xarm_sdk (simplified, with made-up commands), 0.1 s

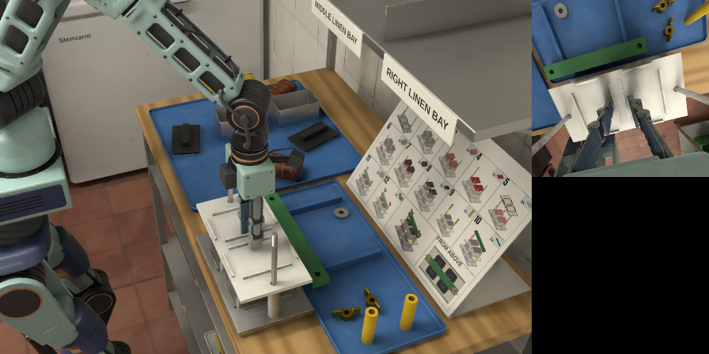R 399 -307 123, -1 0 -100, -1 -100 0, 34. Base. Camera 102 -1122 970, 29 72 -64, 93 -37 0
arm.set_servo_cartesian([399.3, -307.5, 123.0, -180.0, 0.3, -0.7])
arm.set_gripper_position(210)
base.move(0.0, 0.0, 0.0)

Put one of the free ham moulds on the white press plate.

arm.set_servo_cartesian([399.6, -306.6, 127.0, -179.9, 0.3, -0.7])
arm.set_gripper_position(246)
base.move(-0.1, 0.0, 0.0)
